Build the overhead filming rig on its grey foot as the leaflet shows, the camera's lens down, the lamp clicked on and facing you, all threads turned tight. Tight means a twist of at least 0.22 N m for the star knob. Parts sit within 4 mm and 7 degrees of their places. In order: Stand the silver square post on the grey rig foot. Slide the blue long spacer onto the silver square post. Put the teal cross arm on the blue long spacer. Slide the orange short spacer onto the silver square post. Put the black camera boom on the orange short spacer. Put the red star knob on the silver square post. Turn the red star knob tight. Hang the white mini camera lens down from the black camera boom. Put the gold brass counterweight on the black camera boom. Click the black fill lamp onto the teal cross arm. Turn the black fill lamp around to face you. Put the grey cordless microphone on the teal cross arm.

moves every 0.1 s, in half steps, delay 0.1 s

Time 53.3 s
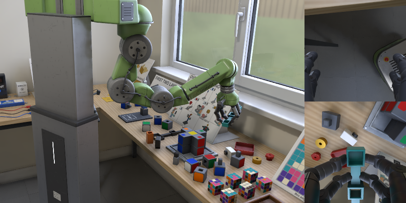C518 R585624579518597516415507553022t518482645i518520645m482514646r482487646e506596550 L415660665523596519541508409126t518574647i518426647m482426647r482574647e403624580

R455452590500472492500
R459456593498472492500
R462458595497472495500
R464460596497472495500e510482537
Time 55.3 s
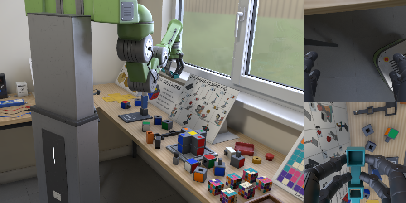C518 R528597669502600502410502456022t518482645i518520645m482514646r482487646e503561599 L415660665523596519541508409126t518574647i518426647m482426647r482574647e403624580

R404494548
R404492548
R406496546
R419508541
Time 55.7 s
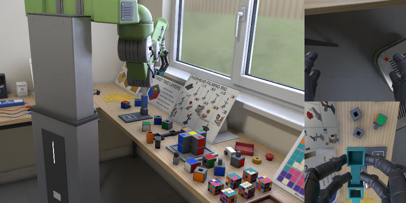C518 R507596680500600500413500451022t518482645i518520645m482514646r482487646e495557607 L415660665523596519541508409126t518574647i518426647m482426647r482574647e403625580

R435522531
R463534517
R489538505
R502526498
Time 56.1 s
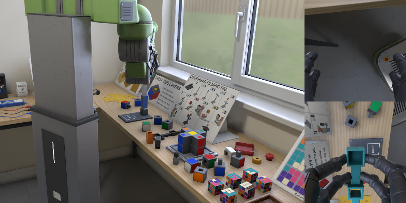C518 R495602686500600500413500451022t518482645i518520645m482514646r482487646e489560612 L415660665523595519541508409126t518574647i518426647m482426647r482574647e403625580

R503508495500500500500
hold
hold
hold
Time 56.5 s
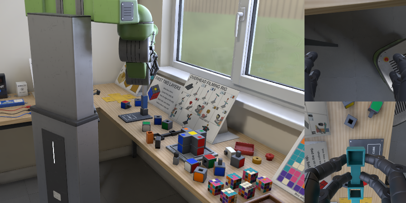C518 R496604686500600500413500451022t518482645i518520645m482514646r482487646e489563612 L415660665523595519541508409126t518574647i518426647m482426647r482574647e403625580

hold
hold
R503496495
hold
hold
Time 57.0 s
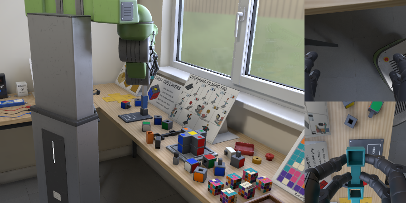C518 R496604686500600500413500451022t518482645i518520645m482514646r482487646e489563612 L415660665523595519541508409126t518574647i518426647m482426647r482574647e403625580

hold
R502510498502500500500
R502522498502498498500
R501528496502496498500
R502526498
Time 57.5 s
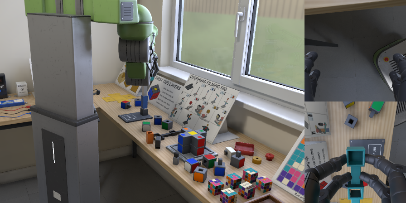C518 R496606686501600501413501451022t518482645i518520645m482514646r482487646e489565612 L415660665523595519541508409126t518574647i518426647m482426647r482574647e403625580

R502522498i500457474m500459472
R502516498
R501520496
R501528496
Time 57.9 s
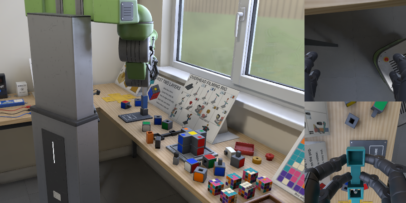C518 R496611686501600501413502450022t518482645i518520645m482514646r482487646e488569611 L415660665523595519541508409126t518574647i518426647m482426647r482574647e403625580

R501542496
R500556498
R500566498
R500564498
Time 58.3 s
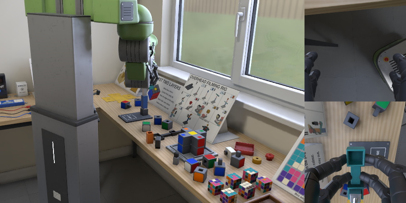C518 R496620686501600501413502450022t518482645i518520645m482514646r482487646e488575611 L415660665523595519541508409126t518574647i518426647m482426647r482574647e403625580

R501550496
R501536496
R502524498
R499518496
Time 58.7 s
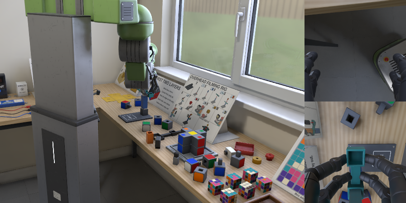C518 R496632686501600501413502450022t518482645i518520645m482514646r482487646e488582610 L415660665523595519541508409126t518574647i518426647m482426647r482574647e403625580

R500508498
hold
hold
R501498496t500523489i500466482m500467482r500531483 Lt500497500i500503500m500503500r500497500
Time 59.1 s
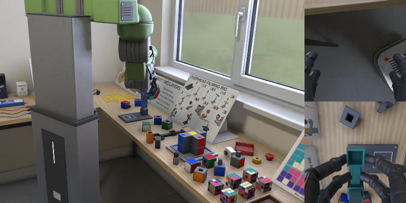C518 R496634686501600502413502450022t518482646i518520645m482514646r482487646e488583609 L415660665523595519541508409126t518574647i518426647m482426647r482574647e403625580

R501496496t500508497i500487496m500488496r500512496 Lt500492500i500509500m500509500r500491500
R500496498t500499500i500500501m500500501r500500501 Lt500488500i500512500m500512500r500488500
R500494498t500499500i500501500m500501500r500499500 L500498498t500490500i500511500m500511500r500489500
R499494496t500499499i500502499m500501499r500499499 Lt500492500i500511500m500511500r500489500
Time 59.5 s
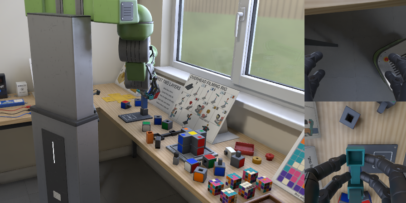C518 R496634686501600502413502450026t518480646i518522646m482515647r482485647e488583609 L415660665523595519541508409111t518564647i518437647m482437647r482563647e403625580

R499492496t500499500m500501499r500499499 Lt500494500i500511500m500511500r500489500
R500480498t500495500i500505500m500507499r500494499 Lt500495500i500511500m500511500r500489500
R503466495502502500500t500491501i500508501m500512500r500487500 Lt500494500i500511500m500511500r500489500
R514460479502510500500t500494500i500506501r500489500 Lt500493500i500511500m500511500r500489500
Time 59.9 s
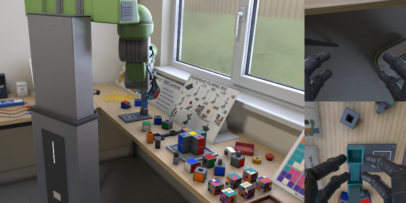C518 R496631686501600502413502450033t518476646i518525646m482520646r482481646e488582609 L415660665523595519541508409089t518555647i518450647m482450647r482550647e403625580

R527464457503520497500i500502501m500506501 Lt500492500i500510500m500510500r500490500
R543482435505530495500i500499500r500498500 Lt500491500i500505500m500505500r500495500
R555500418507538494500e513536429 Lt500491500i500504500m500504500r500496500
R562508410507542494500t500500501i500499500 Lt500492500
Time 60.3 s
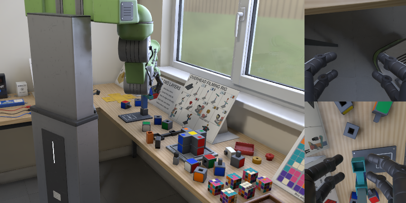C518 R503625676504600505406506466041t518472646i518529646m482528647r482472646e490584602 L415660665523595519541508409069t518545647i518460647m482460647r482540647e403625580

R563508408507544494500 Lt500495499i500514498m500514498r500486498
R562510408507542496500 Lt500499500i500501500m500501500r500499500
R562508410507542496500 Lt500499500
R562508410507544496500
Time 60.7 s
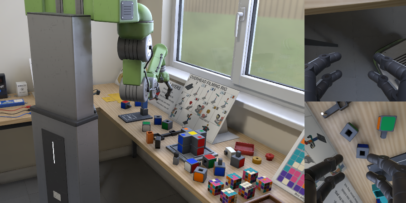C518 R516627658510599510401510496040t518472647i518528647m482528647r482472646e492593584 L415660665523595519541508409057t518539647i518466646m482466646r482534646e403624580

R562506408507544496500
R562504408509542496500
R563504408510542498500
R563504408512542497500
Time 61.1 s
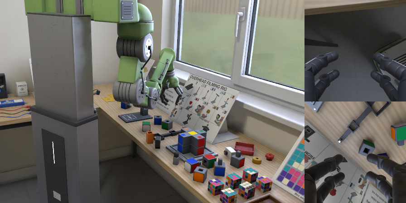C518 R529628639516598514405511528040t518472647i518528647m482528647r482472646e492601569 L415660665523595519541508409060t518538647i518463647m482463647r482537647e403624580

R564504410512542497500
R562504410512542499500
R562504410512542499500
R562504410514540499500
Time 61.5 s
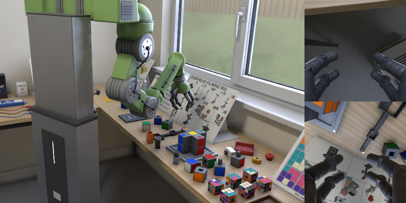C518 R543628620521596519418507556040t518472647i518528647m482528647r482472646e491607557 L415660665523595519541508409060t518538647i518462647m482462647r482538647e403624580

R559504415514538499500
R547504434510532500500
R533504456506522501500
R518502478502512500500
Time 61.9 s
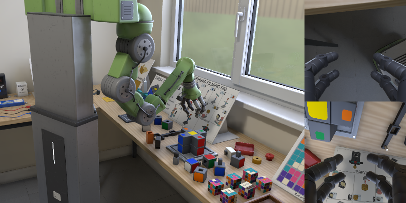C518 R554629605526594522434500575040t518472647i518528647m482528647r482472646e489611550 L415660665523595519541508409060t518538647i518462647m482462647r482538647e403624580

hold
hold
hold
hold
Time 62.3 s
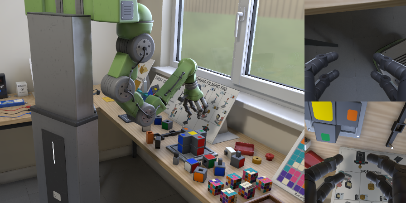C518 R556629603527594521437500577040t518472647i518528647m482528647r482472646e489612549 L415660665523595519541508409060t518538647i518462647m482462647r482538647e403624580

hold
hold
R498500500 L498498498
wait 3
B498497500
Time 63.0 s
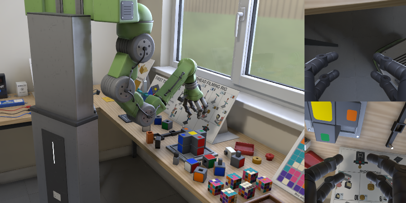C518 R556629603527594521437501577040t518472647i518528647m482528647r482472646e489612549 L415660665523595519541508409060t518538647i518462647m482462647r482538647e403624580

B494487500
B488472500
B482459500
B478451500
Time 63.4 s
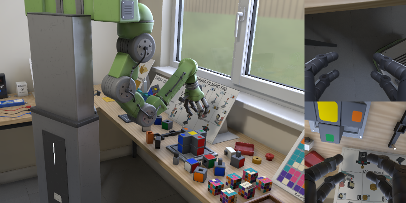C518 R558629600527594521437501577040t518472647i518528647m482528647r482472646e492612544 L417661661524596518541507409060t518538647i518462647m482462647r482538647e406624575

B478449500
B479451500
B482459500
B487471500
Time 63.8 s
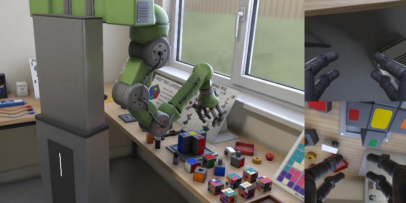C518 R571630577526594522437500577040t518472647i518528647m482528647r482472646e503612524 L430659639523595519541509409060t518538647i518462647m482462647r482538647e418624555

B494486500
hold
hold
hold
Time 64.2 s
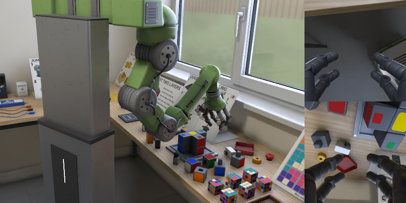C518 R575629570527594522436500577040t518472647i518528647m482528647r482472646e508612516 L434660632523595519541508409060t518538647i518462647m482462647r482538647e422624548

hold
hold
hold
hold
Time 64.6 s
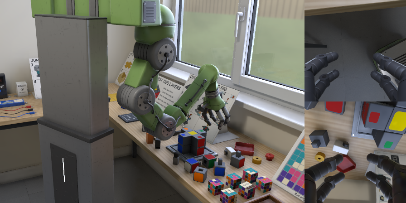C518 R575630571527594521437501577040t518472647i518528647m482528647r482472646e507612517 L433660633523596519541508409060t518538647i518462647m482462647r482538647e422624548

hold
L519502510503508503500
L544504521506518507500
L572502527511536514500
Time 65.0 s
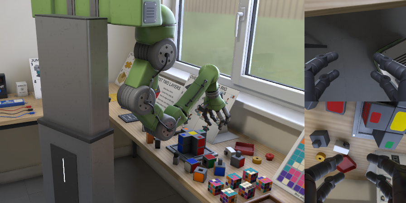C518 R575629571527594521437501577040t518472647i518528647m482528647r482472646e508612517 L436660634522596519537510408060t518538647i518462647m482462647r482538647e420624550

L592498525517552521500
L603490504518562525500
L604480481516566527500
L601472459514566528500
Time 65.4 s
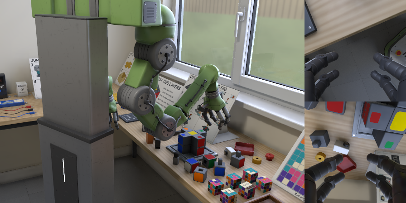C518 R575630571527594521437501577040t518472647i518528647m482528647r482472646e507612517 L453660638515596522503522402060t518538647i518462647m482462647r482538647e416625557

L597468448514566528500
L593468438510566528500
L590468435508566529500
L587468431507566529500
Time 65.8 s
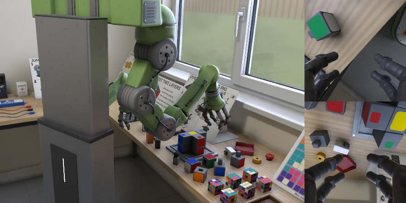C518 R575630571527594521437501577040t518472647i518528647m482528647r482472646e508612517 L474654628505596527452526416060t518538647i518462647m482462647r482538647e417625566

L582468428505564532500
L575468422503564532500
L566468420501562533500
L549474434500548527500
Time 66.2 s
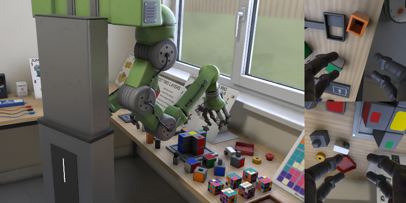C518 R575630571527594521437501577040t518472647i518528647m482528647r482472646e508612517 L491647613496595532415514450060t518538647i518462647m482462647r482538647e428622572

L530482452498532517500
L515492474498518509500
hold
L498498500
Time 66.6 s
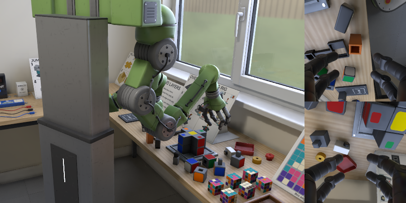C518 R575630571527594521437501577040t518472647i518528647m482528647r482472646e507612517 L499644602491594534403500474060t518538647i518462647m482462647r482538647e434612571

hold
hold
L495518505t500497500i500503500m500503500r500497500e492504500
Re500498500 L495538513t500492500i500505500m500505500r500495500e490516500
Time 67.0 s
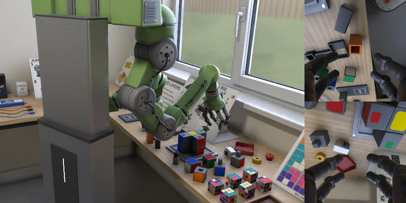C518 R575630571527594521437501577040t518472647i518528647m482528647r482472646e507612517 L499643602491594533403500474060t518538647i518462647m482462647r482538647e434612571

L494550518500500498500t500495500i500505500m500505500r500495500
L494552518t500495500i500505500m500505500r500495500
L495544515t500496500i500505500m500505500r500495500
L494532510t500495499i500506499m500506499r500494499
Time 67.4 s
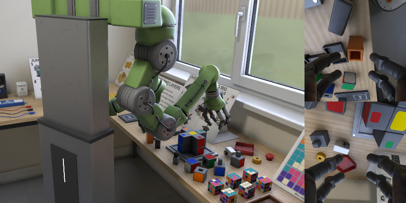C518 R575629571527594521437501577040t518472647i518528647m482528647r482472646e507611517 L499653606491594533403500474049t518532647i518467647m482467647r482533647e432617571

L495514503t500487497i500519495m500519495r500481495
L498504500t500497499i500505499m500505499r500495499
Lt500503501i500497501m500497501r500503501
Li500492502
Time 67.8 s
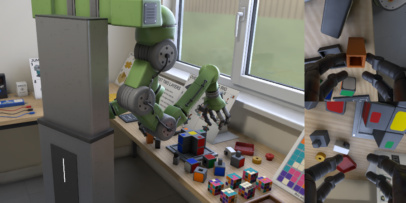C518 R575630571527594521437501577040t518472647i518528647m482528647r482472646e507611516 L498658607492594533403500474028t518523645i518479645m482481644r482519644e431619571

Lt500499501i500500501m500501501r500499501
L498498500t500496500i500504500
Lt500495500
Lt500495500i500505500m500505500r500495500
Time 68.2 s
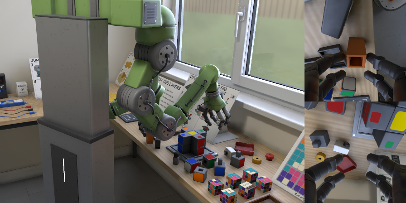C518 R575630571527594521437501577040t518472647i518528647m482528647r482472646e507611517 L498658607492594533403500474034t518525647i518475646m482476646r482524646e431619571

L498500498t500495500i500504500m500504500r500496500
Lt500499500i500501500m500504500r500496500
Lt500494498i500509497m500507497r500493497
Lt500488495i500518493m500515493r500485493
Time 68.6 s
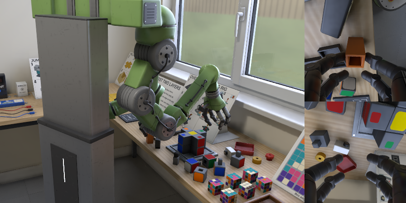C518 R575630571527594521437501577040t518472647i518528647m482528647r482472646e507611517 L498658607492594533403500474027t518521647i518478647m482481646r482519646e430619571

L498498498t500483493i500525490m500521491r500479491
L500494498m500515493r500485493
L500478500t500482493i500525490m500510496r500490496
L499460504498502500500
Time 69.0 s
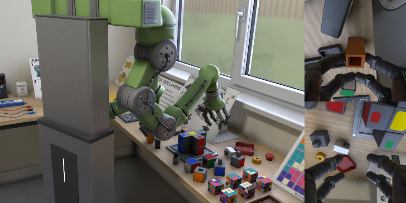C518 R575630571527594521437501577040t518472647i518528647m482528647r482472646e507611517 L498657607492594533403500474024t518520646i518480646m482494641r482506641e431619571

L495444524497510503500t500483494m500509497r500491497
L494434546497520503500t500484494i500523491m500508497r500492497
L495434569496530501500i500522492m500507497r500493497
L492438584496534499500t500485494i500521492m500506497r500494497
